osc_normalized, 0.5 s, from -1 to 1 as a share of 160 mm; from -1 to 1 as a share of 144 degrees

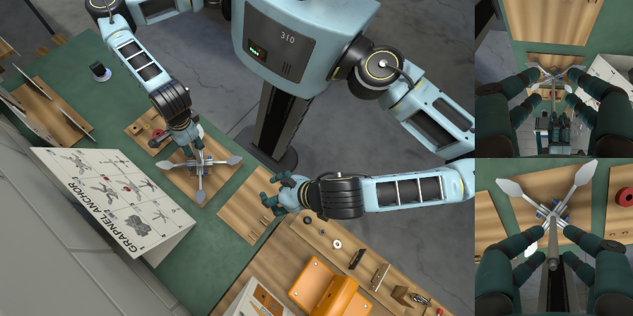R 404 -64 204, -1 -1 -100, -17 -99 1, 21, tips 19 -19 131, 19 19 131, -19 19 131, -19 -19 131. L 369 218 238, 3 -46 -89, 100 7 0, 30, tips 18 23 131, 19 -23 131, -19 -24 131, -19 23 131. Base. Camera 561 230 843, -31 -22 -92, -63 77 3

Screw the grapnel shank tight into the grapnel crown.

[-0.053, 0.106, 0.000, 0.002, 0.000, 0.431, 0.62, 0.000, 0.000, 0.000, 0.000, 0.000, 0.000, 0.000, 0.000, 0.000, 0.000, 0.000, 0.000, 0.000, 0.000, 0.000, 0.000, 0.000, 0.000, 0.47, 0.000, 0.000, 0.000, 0.000, 0.000, 0.000, 0.000, 0.000, 0.000, 0.000, 0.000, 0.000, 0.000, 0.000, 0.000]
